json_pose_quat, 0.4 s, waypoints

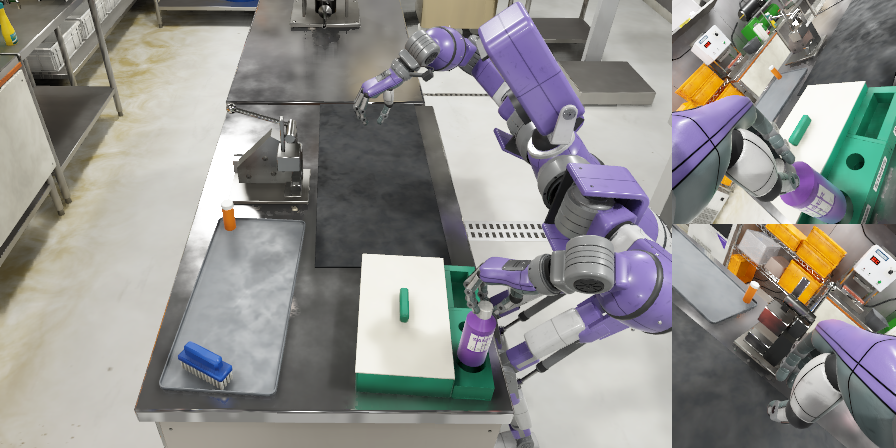R 485 -264 198, 10 2 -100, 98 15 10, 24, tips 15 27 124, 21 67 125, 4 67 125, -13 67 121. L 324 404 196, 16 -4 -99, -75 65 -15, 14, tips 15 -32 124, 21 -56 124, 3 -65 126, -12 -56 122. Base. Camera 615 1105 958, -2 -77 -63, -100 2 0
{"right": {"position": [0.485, -0.264, 0.198], "rotation": [0.032, 0.650, 0.758, 0.038], "gripper": 0.024, "thumb": [0.015, 0.027, 0.124], "index": [0.021, 0.067, 0.125], "middle": [0.004, 0.067, 0.125], "ring": [-0.013, 0.067, 0.121]}, "left": {"position": [0.324, 0.404, 0.196], "rotation": [0.064, -0.416, 0.905, -0.053], "gripper": 0.014, "thumb": [0.015, -0.032, 0.124], "index": [0.021, -0.056, 0.124], "middle": [0.003, -0.065, 0.126], "ring": [-0.012, -0.056, 0.122]}, "base": [0.000, 0.000, 0.000]}

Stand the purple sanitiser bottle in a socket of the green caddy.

{"right": {"gripper": 0.025, "middle": [0.004, 0.066, 0.125]}, "left": {"position": [0.321, 0.405, 0.187], "rotation": [0.065, -0.417, 0.905, -0.053], "gripper": 0.000, "thumb": [0.014, -0.056, 0.115], "index": [0.020, -0.049, 0.122], "middle": [0.005, -0.047, 0.118], "ring": [-0.012, -0.055, 0.122]}}
